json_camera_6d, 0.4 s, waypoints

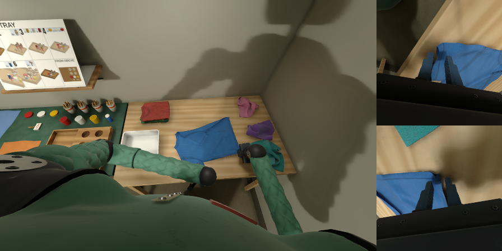R 328 177 930, -5 20 98, 15 97 -19, 24. L 45 283 860, -19 25 95, -49 -86 13, 24. Base. Camera 1679, 0 -55 -83
{"right": {"position": [0.328, 0.177, 0.930], "rotation": [0.988, -0.132, 0.082, 0.146, 0.971, -0.192], "gripper": 0.024}, "left": {"position": [0.045, 0.283, 0.860], "rotation": [-0.849, 0.443, -0.288, -0.493, -0.861, 0.126], "gripper": 0.024}, "base": [0.000, 0.000, 0.000]}

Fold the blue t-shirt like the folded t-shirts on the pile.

{"right": {"position": [0.329, 0.152, 0.888], "rotation": [0.988, -0.134, 0.080, 0.153, 0.939, -0.308], "gripper": 0.027}, "left": {"position": [0.053, 0.263, 0.822], "rotation": [-0.805, 0.497, -0.323, -0.571, -0.798, 0.193], "gripper": 0.024}, "base": [0.000, 0.000, 0.000]}
